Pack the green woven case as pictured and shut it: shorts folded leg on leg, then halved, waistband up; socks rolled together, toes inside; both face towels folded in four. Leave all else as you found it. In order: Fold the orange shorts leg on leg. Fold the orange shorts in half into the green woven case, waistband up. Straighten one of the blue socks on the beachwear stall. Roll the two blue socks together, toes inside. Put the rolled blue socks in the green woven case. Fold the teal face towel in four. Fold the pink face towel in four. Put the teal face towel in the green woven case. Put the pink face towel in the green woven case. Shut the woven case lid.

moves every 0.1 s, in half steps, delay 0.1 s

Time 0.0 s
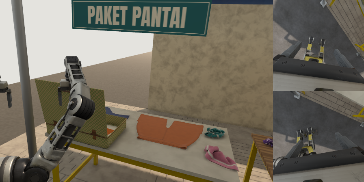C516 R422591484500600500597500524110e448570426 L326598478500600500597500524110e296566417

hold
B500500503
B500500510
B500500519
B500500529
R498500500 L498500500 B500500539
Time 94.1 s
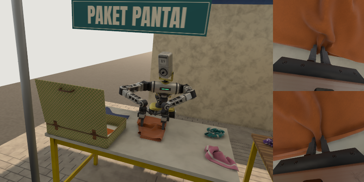C516 R524699651501600500477500403015e476633704 L571699640500600500523500597013e633623670

R498510500
R498508500500502500493 L502506500500500498493
R498508502500502500493 L502506500500500498493
R498510502502500500494
R498510502502500500494
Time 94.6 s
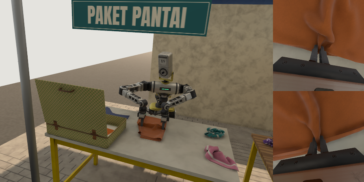C516 R524699651501600499477500403011e475633704 L571699640500600500523500597008e633623670

R498510502502500500495 L502508498
hold
R498508502
L502506500
hold
L502506498500500500500
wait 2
R498500502 L502498500
R498488502502500502500 L502486500
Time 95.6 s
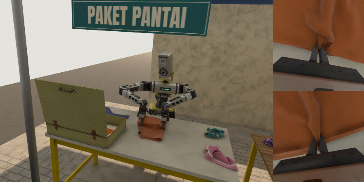C516 R524699651501600500477500403011e475633704 L571699639500600500523500597008e633623670

R498474500 L502472500
R500460500 L500460500
R500454500 L500454500
R500454500 L500454498
R500460500 L500460498
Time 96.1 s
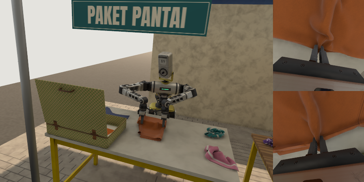C516 R523691651500600501477501403010e475630704 L571691640500600500523500597008e634619670

R500466500500502502500 L500466500e498478504
R500474500 L500474500502502498500
R500482500 L500482500
L500492500500500500500
R500496500
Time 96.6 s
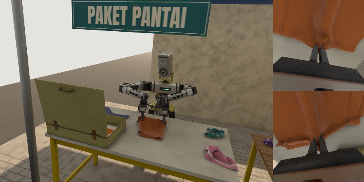C516 R523683651499600500476500403010e475627704 L571683639501600501524499597008e634614671

hold
R500500500 L500500500
hold
R500500500 L500498500
R500488500 L500488500
R500476500498500500500 L500476500498500500500
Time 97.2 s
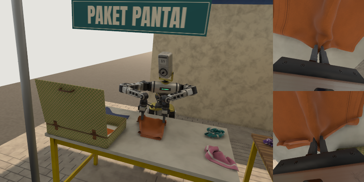C516 R523682651499600501476500403010e475627704 L571682639500600500523500597008e634614671

R500460500496498500500 L500462500496500502500
R500450500496498502500e498474506 L500450500494500502500
R500444498494500502500e500468506 L500444500494500502500
R500444500 L500444500496500500500
R498444500496500500500 L500446500496500500500
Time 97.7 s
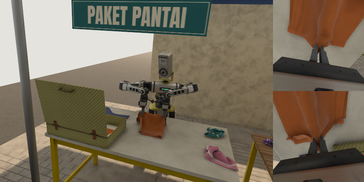C516 R524670651499600496477496403010e475621705 L571670639499600496523504597008e636609673

R500444500494500502500 L500446500494500502500e503464512
R500446500494500502500 L500446502494500502500
R502444500492500502500 L500444500492500502500
R500444500490500502500 L500444500490500502500
R502442500488500503500 L502442500488500503500
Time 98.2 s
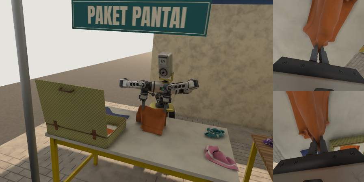C516 R524655651498600490477490403010e475616706 L571655639498599490523510597008e637601676

R502442500486500503500 L502442498486500503500
R502442498486500503500 L502442498486500503500
R502442498486500503500 L502442498486500503500e509466518
R504442500486500503500 L504444498486500503500
R504444500486500503500 L504446500486500503500
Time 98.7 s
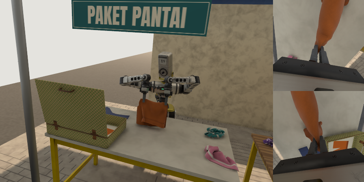C516 R524640650495597478477477405010e476610708 L571640639495597477523523595008e640593680

R504448498486498503500 L504448500486500503500
R506452494482496503500e504476510 L506450498482496503500
R510452492480496503500 L512452497480494503500
R516452491480496503500 L518454497480494503500
R523454487480494503500 L524454495480494503500e527472525
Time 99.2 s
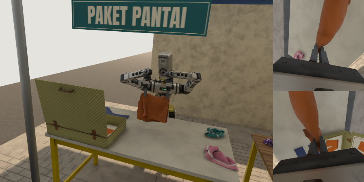C516 R526626649493592463481462410010e477604710 L574626639492592462519538590008e644586684

R531456485478494503500 L530454493478494503500
R535456486478494503500 L536456494478494503500
R539458484480494503500 L542458494480494503500
R543458480480494503500 L546460492480494503500
R547458480478494503500 L548460492480494503500
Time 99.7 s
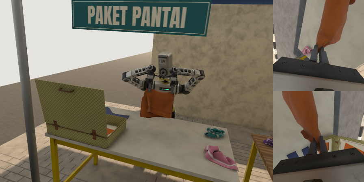C516 R535615645492584446487445417010e481599708 L583614637492583445513556582007e653580691

R549462480478494503500 L550462492480494503500e547490526
R547468482482496503500 L548466492482496501500e543492526
R541474484484496503500 L542472492484496501500e537498522
R531480487488496501500 L534480494488496501500e529500515
R522486491490498502500 L524488497492498502500
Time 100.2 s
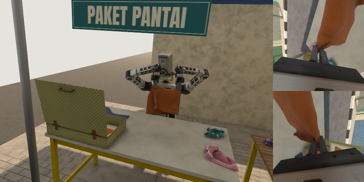C516 R547606640493573432492432427010e489594705 L595606635493573432508569572007e665579697

R512492495 L512492499
hold
hold
L498500502
hold
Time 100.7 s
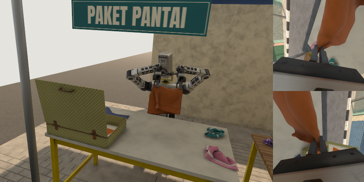C516 R549605639493571430493429430010e492592704 L598604634493571430507570571007e668579698

hold
hold
hold
hold
hold
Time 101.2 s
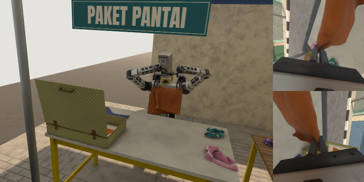C516 R549605639493571430493429429010e491593704 L598605635493571430507570571007e668579698

hold
hold
hold
hold
hold
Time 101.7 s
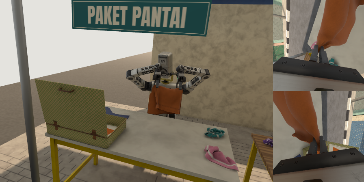C516 R549605639493571430493429429010e491593704 L598605634493571430507570571007e668579698

B499500501
B497500508
B492500518
B487500530
L504498502498498500500 B482499541
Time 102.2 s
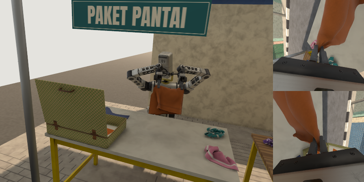C516 R554605640495571430496430429010e493593703 L602605637495571430505570571007e670579701

R504498502500498500500 B478499551
B475499559
B472498566
L502498502 B469498572
B467498576
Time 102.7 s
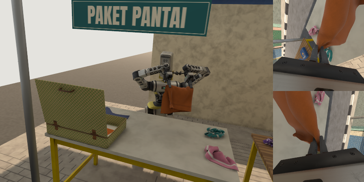C516 R581605649511571431511430430009e507593698 L629605656511571430489571570007e680579731

B467498578
B467497579
R500498500 B467497578
B468498575
B470498570
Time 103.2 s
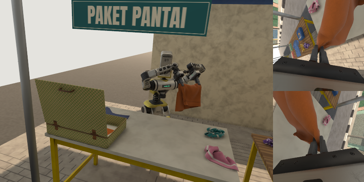C516 R613605670530571437531430436009e528593695 L656604691531571436470571564007e684579778

B473498564
R496500498 B476499556
B480499547
L500500498 B484499537
B489500526
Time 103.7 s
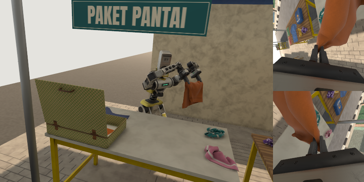C516 R631605691543571445544430444009e544593698 L670604721544571444457571556007e678579813

R498500498 L498500498500500500500 B494500514
R498500498 L500500498 B496500504
B491500500
B479500499
B466500500
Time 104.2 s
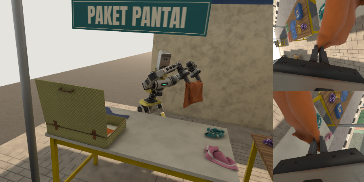C516 R632605696545571446546430446009e546593700 L670605727545571446455570555007e674579822

B456500500
B448500500
B441500500
L498498502 B436500500
B434500499
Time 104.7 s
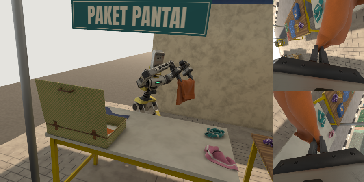C516 R615605717545571446546430446009e530593718 L652605748545571446455571554007e658579840

B434500499
B437500500
L500500500 B442500500
B448500500
B456500499
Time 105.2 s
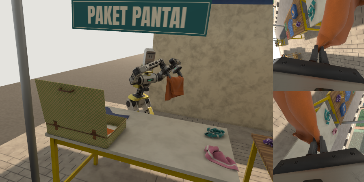C516 R593605743545571446546430446009e508593745 L630604774545571446455571554007e636579867

B466500500
B477500500
B489500500
B498500497
B501500490
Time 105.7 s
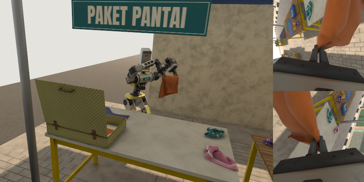C516 R584604754545571446546429446009e498593758 L621604785545571446455571554007e626579879

B501500480
B500500470
L498498500 B499500462
R498500500500502500500 L498500498 B499500454
B499500446
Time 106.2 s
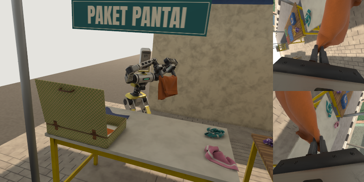C516 R573605748539571442540430441009e489593760 L613605775539571441461571559007e627579870

R498498500 B500500439
B500500433
B500500428
R498500500 L498498500 B500500424
B500500421
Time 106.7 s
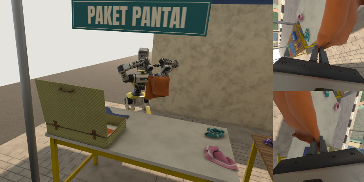C516 R542605739523571434524430433009e465593771 L588605755524571434476571567007e625579846

L498500500500502500500 B500500419
B500500418
B500500419
B500500420
B500500422
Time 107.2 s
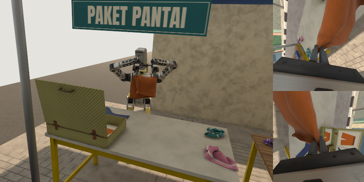C516 R503605740503571430503430429009e439593793 L552605741502571430498570571007e614579816

B500500426
L502498500 B500500431
B500500437
B500500443
R502498500 B500500450
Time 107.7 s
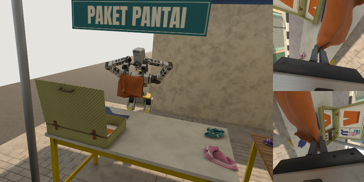C516 R471605749484571432484430431009e423593818 L518605738484571431516570569007e598579794

B500500458
L502500502 B500500467
B500500477
L502498500 B500500486
R502500498 L504498498 B501500494
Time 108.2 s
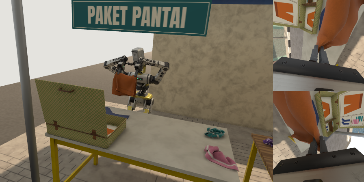C516 R457605757475571434475430433009e417593833 L502605740475571434525571566007e587579784

B508500499
B522500501
B537500500
B548500499
B556500499
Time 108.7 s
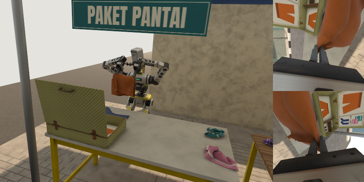C516 R452605747475571434475430433009e414593826 L498604730475571434525571566007e583579775

R500498500 B560500499
B559500499
B554500499
B545500500
B533500500
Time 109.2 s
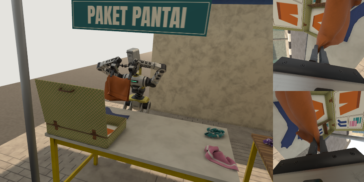C516 R441605718475571435475430433009e403593798 L487605701475571434526570566007e572579746

B519500500
R502496506498500500500
hold
hold
hold
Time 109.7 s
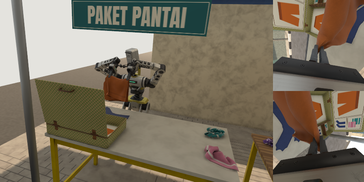C516 R439604712475571434475429434009e400593789 L484604695475571434525571566007e569579737

hold
R500500500
hold
hold
hold
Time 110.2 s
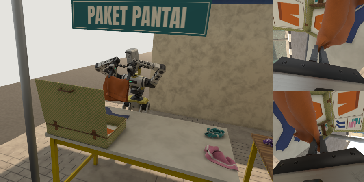C516 R439605712475571434475430434009e400593789 L484604695475571434525571566007e569579738

hold
hold
hold
hold
hold
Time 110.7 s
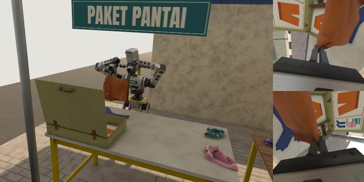C516 R439605712475571434475430434009e400593789 L484605695475571434525571566007e569579738

hold
hold
hold
hold
hold
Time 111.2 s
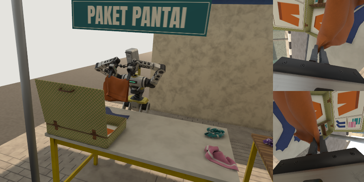C516 R439605712475571434475430434009e400593789 L484605695475571434525571566007e569579738

hold
hold
hold
hold
hold
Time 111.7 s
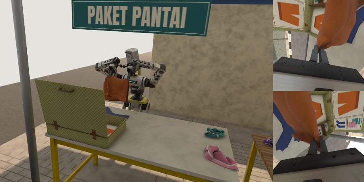C516 R439605712475571434475430434009e400593789 L484604695475571434525571566007e569579738

hold
hold
hold
hold
hold
